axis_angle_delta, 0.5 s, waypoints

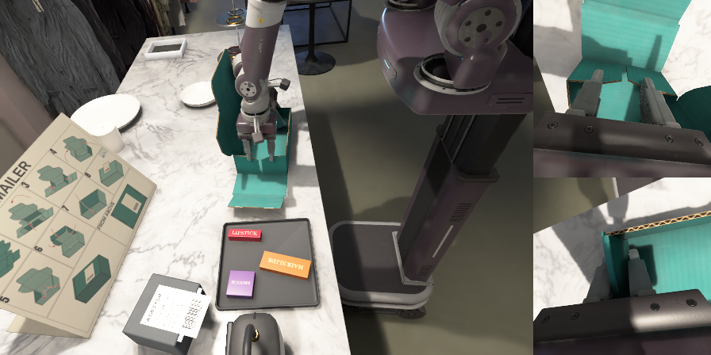R 415 -88 32, -42 -9 -90, 1 99 -11, 21. L 453 139 86, 1 -1 -100, 100 -1 1, 50. Base. Camera 325 762 663, 13 -68 -73, -99 -10 -8

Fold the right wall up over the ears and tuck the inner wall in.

right position: -0.2 -0.3 -1.9; rotation: -0.38 0.76 -0.53 1.2; gripper: 1.8
left position: -0.2 0.0 -0.5; rotation: 0.27 0.96 -0.11 0.3
base: 0.0 0.0 0.0
